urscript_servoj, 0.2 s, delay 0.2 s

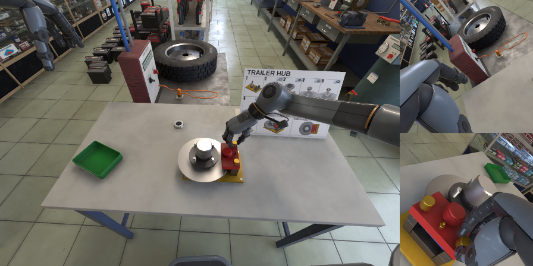R joints 65 67 -83 84 -49 59 91, 522 -155 969, 1 1 -100, -17 99 1, 11, tips 17 34 123, 25 62 124, 6 61 124, -13 41 63. L joints 50 81 -10 120 81 -98 45, 529 296 1316, 0 0 -100, -100 0 0, 96, tips 17 13 122, 29 -106 123, 6 -107 125, -18 -107 121. Torso joints 727. Head -2 49. Camera 128 -3 1479, 66 -2 -75, -4 -100 0
servoj([1.1287, 1.1713, -1.4441, 1.4738, -0.8510, 1.0292, 1.5946]) # right
rq_move(225) # right
set_thumb([0.017, 0.034, 0.123]) # right
set_index([0.025, 0.062, 0.124]) # right
set_middle([0.006, 0.061, 0.124]) # right
set_ring([-0.013, 0.041, 0.063]) # right
servoj([0.8761, 1.4211, -0.1707, 2.0866, 1.4110, -1.7017, 0.7780]) # left
rq_move(0) # left
set_thumb([0.017, 0.013, 0.122]) # left
set_index([0.029, -0.106, 0.123]) # left
set_middle([0.006, -0.107, 0.125]) # left
set_ring([-0.018, -0.107, 0.121]) # left
set_torso([0.727])
set_head([-0.0375, 0.8509])

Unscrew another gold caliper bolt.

servoj([1.2613, 0.8629, -1.5011, 1.1040, -0.9625, 1.6053, 0.8967]) # right
rq_move(255) # right
set_thumb([0.019, 0.057, 0.114]) # right
set_index([0.024, 0.051, 0.121]) # right
set_middle([0.006, 0.049, 0.119]) # right
set_ring([-0.013, 0.041, 0.058]) # right
servoj([0.8775, 1.4206, -0.1715, 2.0865, 1.4114, -1.7025, 0.7786]) # left
